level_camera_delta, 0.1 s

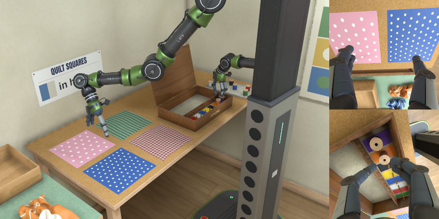R 303 863 1784, -2 100 -7, 51 -5 -86, 33, tips 0 -26 146, 12 24 147, -12 25 147. L -348 798 1307, 0 100 0, 67 0 -74, 126, tips 0 75 145, 12 -74 147, -12 -74 147. Base. Camera 965, -2 48 88, 100 4 0

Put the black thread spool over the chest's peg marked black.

R511485526502514499499t500500500i500500500m500500500 L500500500500500500500
